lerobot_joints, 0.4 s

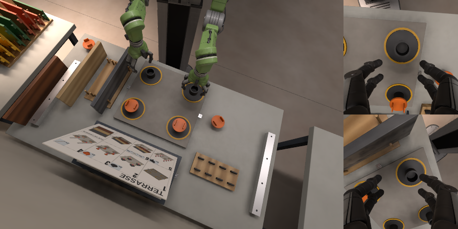R joints -9 -42 70 86 118 151 -14, 371 -152 958, 0 0 -100, -77 64 0, 81, tips 19 -49 147, 18 49 147, -18 48 147, -18 -48 147. L joints -7 -15 50 78 63 -151 -33, 456 149 934, 0 0 -100, 22 98 0, 81, tips 19 49 147, 18 -48 147, -18 -48 147, -18 48 147. Torso joints 789. Base. Camera 891 44 1691, -34 1 -94, -14 99 6
{"right_j1.pos": -8.9, "right_j2.pos": -41.9, "right_j3.pos": 70.0, "right_j4.pos": 86.0, "right_j5.pos": 117.5, "right_j6.pos": 150.9, "right_j7.pos": -14.0, "right_grip.pos": 65, "right_thumb_x.pos": 18.9, "right_thumb_y.pos": -48.7, "right_thumb_z.pos": 146.5, "right_index_x.pos": 18.4, "right_index_y.pos": 48.7, "right_index_z.pos": 146.7, "right_middle_x.pos": -18.4, "right_middle_y.pos": 48.1, "right_middle_z.pos": 146.6, "right_ring_x.pos": -18.4, "right_ring_y.pos": -48.1, "right_ring_z.pos": 146.6, "left_j1.pos": -7.4, "left_j2.pos": -14.6, "left_j3.pos": 50.0, "left_j4.pos": 78.3, "left_j5.pos": 62.6, "left_j6.pos": -151.0, "left_j7.pos": -32.5, "left_grip.pos": 64, "left_thumb_x.pos": 18.7, "left_thumb_y.pos": 48.5, "left_thumb_z.pos": 146.7, "left_index_x.pos": 18.4, "left_index_y.pos": -48.0, "left_index_z.pos": 146.7, "left_middle_x.pos": -18.4, "left_middle_y.pos": -48.2, "left_middle_z.pos": 146.8, "left_ring_x.pos": -18.4, "left_ring_y.pos": 48.2, "left_ring_z.pos": 146.8, "t1.pos": 788.6, "forward.pos": 0.0, "left.pos": 0.0, "turn_left.pos": 0.0}

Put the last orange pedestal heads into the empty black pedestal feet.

{"right_j1.pos": 5.2, "right_j2.pos": -34.4, "right_j3.pos": 78.3, "right_j4.pos": 71.8, "right_j5.pos": 113.6, "right_j6.pos": 155.3, "right_j7.pos": -26.9, "right_grip.pos": 65, "right_thumb_x.pos": 18.9, "right_thumb_y.pos": -49.0, "right_thumb_z.pos": 146.5, "right_index_x.pos": 18.4, "right_index_y.pos": 49.5, "right_index_z.pos": 146.7, "right_middle_x.pos": -18.4, "right_middle_y.pos": 48.4, "right_middle_z.pos": 146.6, "right_ring_x.pos": -18.4, "right_ring_y.pos": -48.4, "right_ring_z.pos": 146.6, "left_j1.pos": 3.7, "left_j2.pos": 0.1, "left_j3.pos": 40.3, "left_j4.pos": 69.0, "left_j5.pos": 55.1, "left_j6.pos": -141.5, "left_j7.pos": -41.0, "left_grip.pos": 65, "left_thumb_x.pos": 18.7, "left_thumb_y.pos": 49.2, "left_thumb_z.pos": 146.7, "left_index_x.pos": 18.4, "left_index_y.pos": -49.0, "left_index_z.pos": 146.7, "left_middle_x.pos": -18.4, "left_middle_y.pos": -49.0, "left_middle_z.pos": 146.8, "left_ring_x.pos": -18.4, "left_ring_y.pos": 48.6, "left_ring_z.pos": 146.8, "t1.pos": 789.2, "forward.pos": -0.2, "left.pos": 0.1, "turn_left.pos": 0.0}
